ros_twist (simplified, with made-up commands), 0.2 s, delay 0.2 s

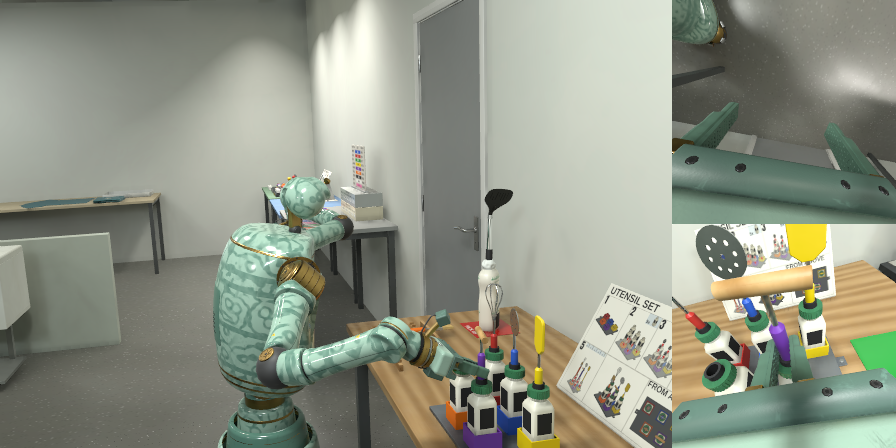R 425 -674 979, 91 0 -42, 0 -100 0, 15. L 196 676 965, 0 0 -100, 0 100 0, 110. Base. Camera -64 -1811 1502, 17 97 -16, 98 -18 -5

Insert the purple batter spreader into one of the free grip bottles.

right_twist: {linear: {x: 0.000, y: 0.000, z: 0.000}, angular: {x: 0.00, y: 0.00, z: 0.00}}
right_gripper: {position: 0.039}
left_twist: {linear: {x: 0.000, y: 0.000, z: 0.000}, angular: {x: 0.00, y: 0.00, z: 0.00}}
left_gripper: {position: 0.110}
cmd_vel: {linear: {x: 0.000, y: 0.000}, angular: {z: 0.00}}
